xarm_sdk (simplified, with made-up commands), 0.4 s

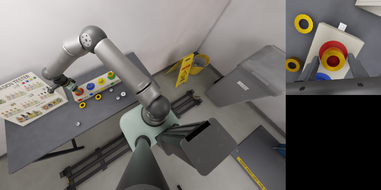R 508 387 87, 0 0 -100, 88 47 0, 60. Base. Camera -19 120 755, 31 -20 -93, -53 -85 0
arm.set_servo_cartesian([507.9, 386.7, 86.7, 179.8, 0.0, 117.9])
arm.set_gripper_position(462)
base.move(0.0, 0.0, 0.0)

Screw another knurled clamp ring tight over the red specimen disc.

arm.set_servo_cartesian([507.2, 387.1, 86.4, 179.8, 0.0, 123.3])
base.move(0.0, 0.1, 0.0)
